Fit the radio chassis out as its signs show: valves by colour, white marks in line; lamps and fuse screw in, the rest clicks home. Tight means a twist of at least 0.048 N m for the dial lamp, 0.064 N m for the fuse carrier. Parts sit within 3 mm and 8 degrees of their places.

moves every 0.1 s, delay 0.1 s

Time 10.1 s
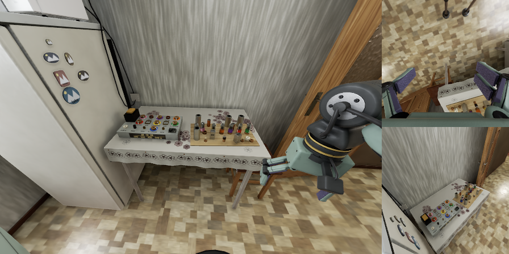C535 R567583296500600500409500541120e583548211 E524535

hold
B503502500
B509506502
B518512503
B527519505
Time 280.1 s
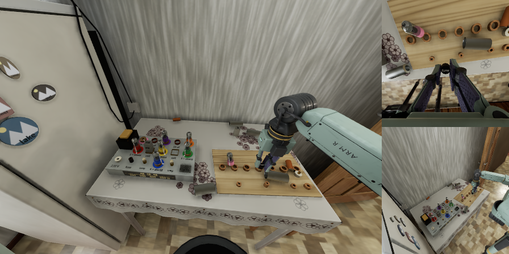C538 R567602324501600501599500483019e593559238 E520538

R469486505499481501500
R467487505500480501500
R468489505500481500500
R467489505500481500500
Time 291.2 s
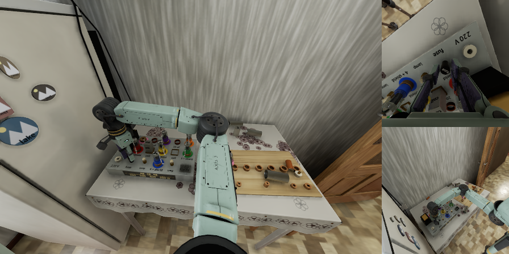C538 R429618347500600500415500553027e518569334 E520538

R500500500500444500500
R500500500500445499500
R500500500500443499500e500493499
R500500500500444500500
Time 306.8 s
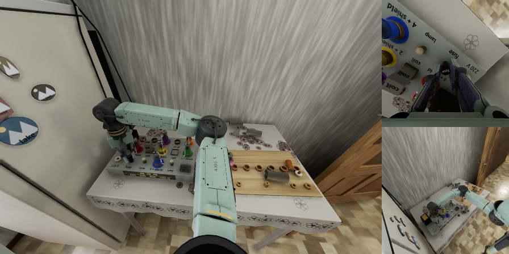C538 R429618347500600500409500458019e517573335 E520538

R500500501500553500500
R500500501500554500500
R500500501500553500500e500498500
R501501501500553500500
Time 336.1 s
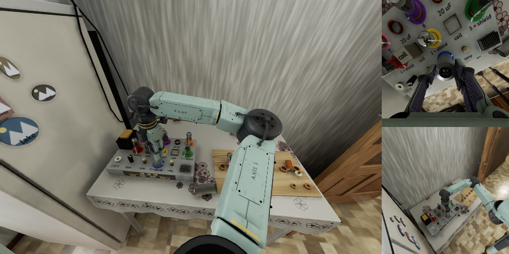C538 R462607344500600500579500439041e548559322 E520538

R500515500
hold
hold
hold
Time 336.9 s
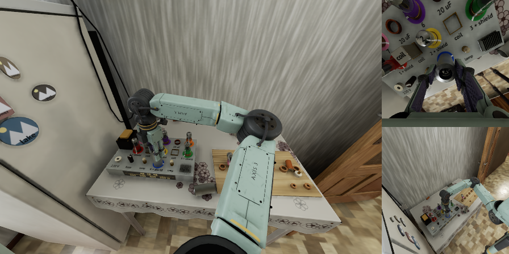C538 R462609344500600500579500439042e549560322 E520538

R500499500
R500498500
R500493500
R500487500
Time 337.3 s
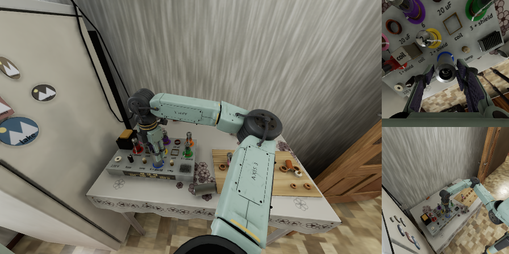C538 R462609344500600500579500439050e549560322 E520538

R500483500
R500480500
R500479500
R500478500
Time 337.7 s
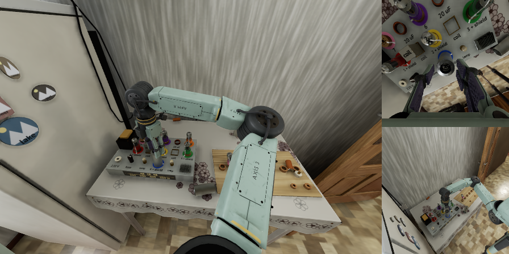C538 R462602344500600500579500439050e548556321 E520538

R500478500
R502481500499500500503
R513494501498502501500e510505496
R526508501495505503500
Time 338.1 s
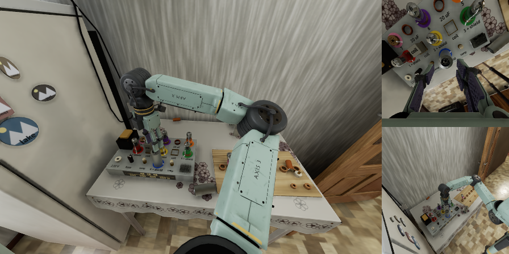C538 R462592344500600500579500439050e547551320 E520538

R537517499493507504500
R544520497492508505500e542509473
R545520494491510506500e544508467
R545518491491511506500e542518467
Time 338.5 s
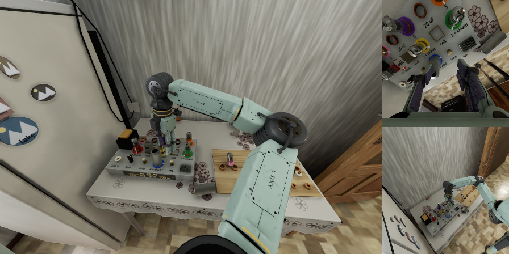C538 R477598343494599491573498432053e561557312 E520538

R544518488492511507500e540528466
R543518485492512508500e539530461
R540516483493513509500
R536514483494512509500
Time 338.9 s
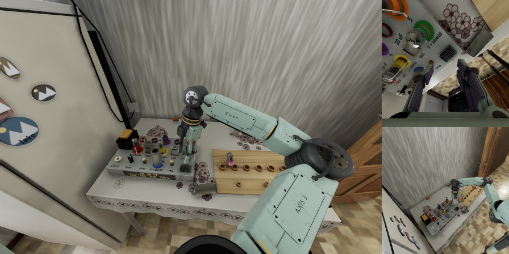C538 R496606338480596481560497420053e579568296 E520538

R533513482494512510500
R530511482495513510500
R528510481496514510500
R525509481496514509500
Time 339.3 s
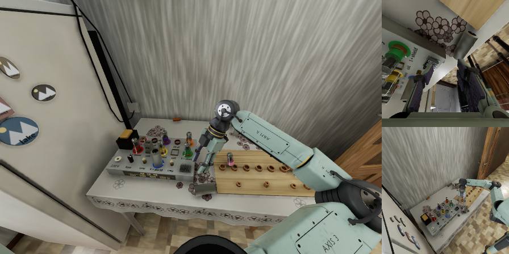C538 R511612330461590480544498410053e591580275 E520538

R522508481497514509500
R520507482498513509500e506527452
R517505485499512508500
R513505488499510507500
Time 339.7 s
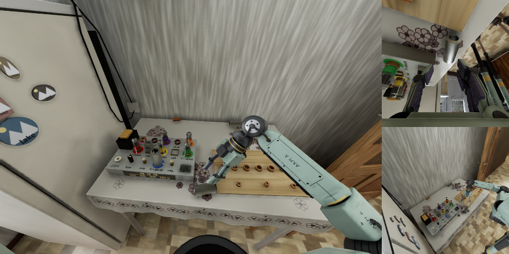C538 R521615322445582486524500403053e595591254 E520538

R507509493
R502513498
R500515500
R500514500
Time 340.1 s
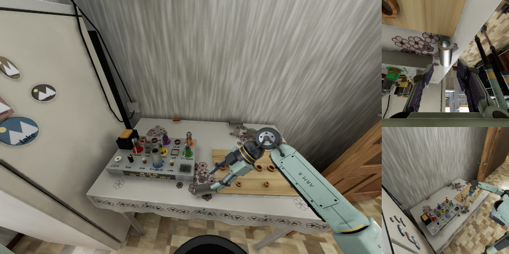C538 R524618318439579491515501401053e595597244 E520538

R500510500
R500506500
hold
hold
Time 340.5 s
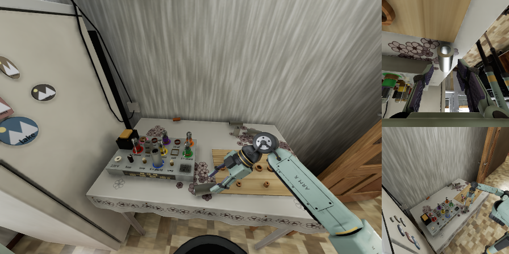C538 R524624318439579491515500401053e594599243 E520538

hold
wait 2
R500506501
R500512501
R500515500
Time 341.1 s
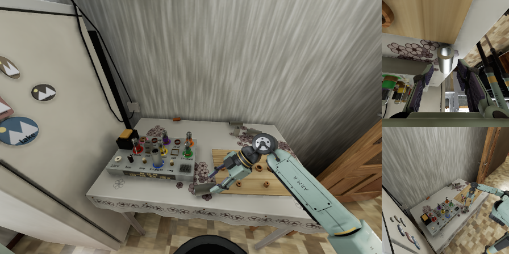C538 R524626318439579491515500401053e594600243 E520538

R499514500
R499514500
R500513500
R501511500
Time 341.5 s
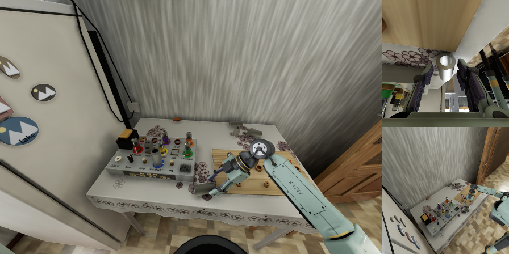C538 R524632318439579491515500401053e594603242 E520538

R501507500e498507499
R500503500
hold
hold
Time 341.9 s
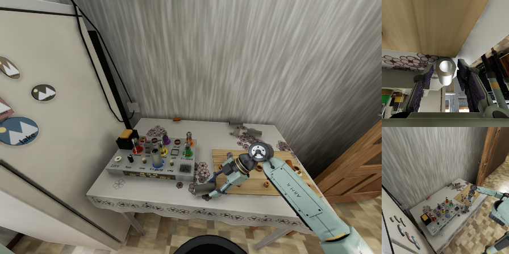C538 R524634318439579491515500401053e593606241 E520538

R500500500500500500478
hold
hold
hold
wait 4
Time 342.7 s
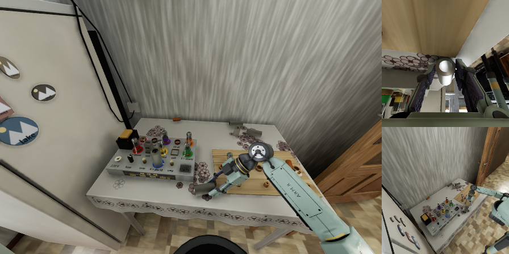C538 R524634318439579491515500401042e593605242 E520538

hold
hold
hold
hold
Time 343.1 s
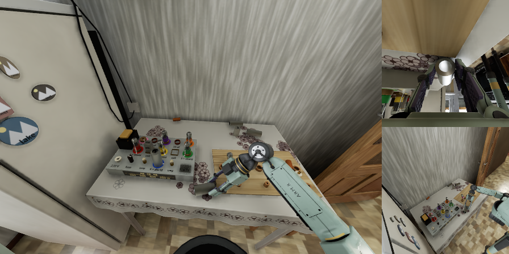C538 R524634318439579491515500401041e593605242 E520538

hold
hold
R500494500
R500486500
R500477500
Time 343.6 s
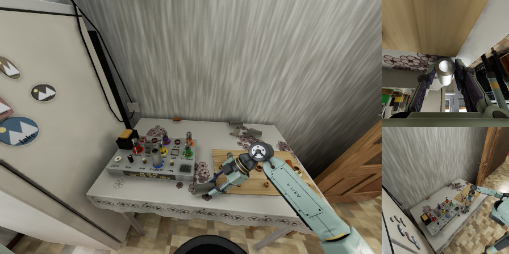C538 R524633318439579491515500401041e593605242 E520538

R500472500
R500468500
R500467500
R500466500
